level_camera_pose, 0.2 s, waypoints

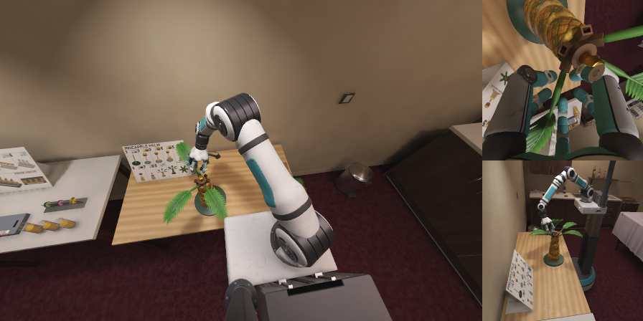R -250 789 465, -29 89 -37, -77 -44 -46, 39, tips 0 -28 147, 29 -9 146, 16 22 147, -16 22 147, -26 -8 147. Base. Camera 1909, 0 83 55, 100 0 0
R437697366471589463423456454039t500500500i500500500m500500500r500500500l500500500 B500500500

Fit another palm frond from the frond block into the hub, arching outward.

R443683365473589463423457453040i497501500m500499500r500500499
